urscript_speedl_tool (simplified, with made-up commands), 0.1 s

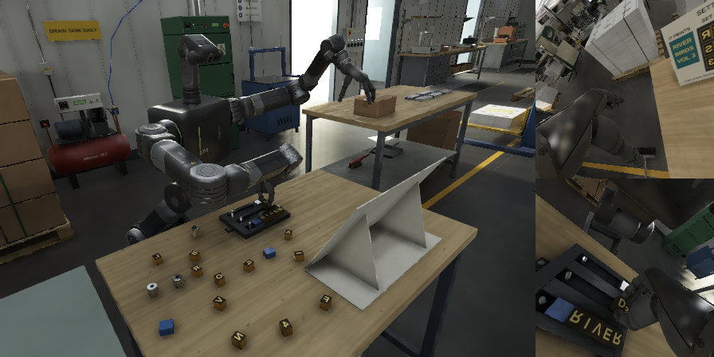R -27 560 1005, 0 100 0, -65 -1 76, 11, tips 15 28 124, 15 63 125, 6 45 63, -11 43 56, -22 42 51. L 328 256 1233, 0 100 0, -88 0 47, 96, tips 15 12 123, 21 -106 124, 4 -106 125, -13 -107 122, -28 -104 102. Base. Camera 612, -2 42 91, 100 4 0

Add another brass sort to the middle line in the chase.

right: speedl(in_tool([-0.004, 0.004, 0.041, 0.00, 0.00, 0.00]), a=5)
right: rq_move(255)
right: set_thumb([0.000, 0.000, 0.000])
right: set_index([0.000, 0.000, 0.000])
right: set_middle([0.000, 0.000, 0.000])
right: set_ring([0.000, 0.000, 0.000])
right: set_little([0.000, 0.000, 0.000])
left: speedl(in_tool([0.000, 0.000, 0.000, 0.00, 0.00, 0.00]), a=5)
left: rq_move(0)
left: set_thumb([0.000, 0.000, 0.000])
left: set_index([0.000, 0.000, 0.000])
left: set_middle([0.000, 0.000, 0.000])
left: set_ring([0.000, 0.000, 0.000])
left: set_little([0.000, 0.000, 0.000])
set_base([0.000, 0.000, 0.00])
